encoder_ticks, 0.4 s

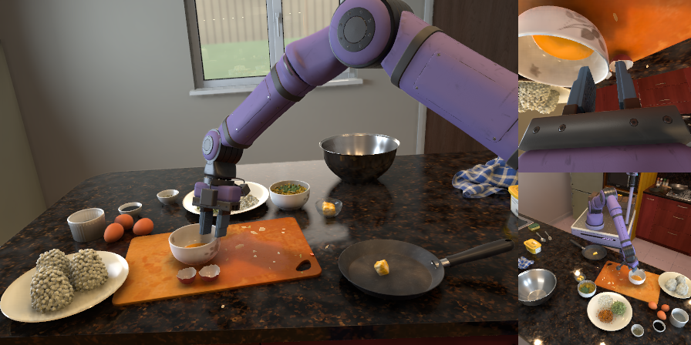R joints -28 54 9 76 17 57 61, 805 389 90, -27 26 -93, -61 -79 -4, 28. Camera -23 462 510, 92 -21 -33, -25 -97 -7
1725,2660,2145,2909,2247,2696,2739,28

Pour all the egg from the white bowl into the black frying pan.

1727,2680,2147,2915,2249,2669,2727,24
